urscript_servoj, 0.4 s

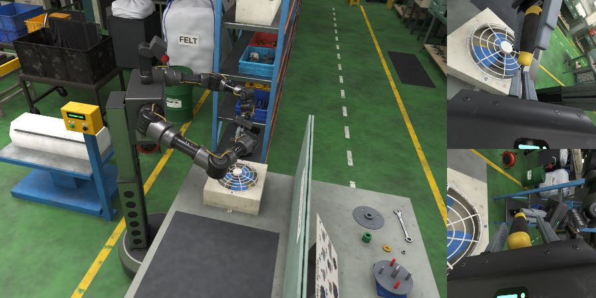R joints 70 37 -71 90 -53 28 140, 546 -78 294, -11 87 -49, -5 49 87, 60. L joints 79 15 -84 64 -64 41 -121, 542 -17 268, -39 -75 -54, -89 15 43, 5. Torso joints 912. Base. Camera 227 -1582 1363, 12 79 -60, 99 -12 4
servoj([1.2181, 0.6468, -1.2397, 1.5686, -0.9293, 0.4875, 2.4398]) # right
rq_move(115) # right
servoj([1.3705, 0.2548, -1.4596, 1.1151, -1.1250, 0.7231, -2.1145]) # left
rq_move(243) # left
set_torso([0.912])
set_base([0.000, 0.000, 0.0000])

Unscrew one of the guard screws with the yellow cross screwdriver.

servoj([1.2178, 0.6478, -1.2385, 1.5700, -0.9301, 0.4873, 2.4412]) # right
rq_move(253) # right
servoj([1.3701, 0.2556, -1.4588, 1.1159, -1.1246, 0.7235, -2.1146]) # left
rq_move(255) # left
set_base([0.000, 0.000, 0.0001])
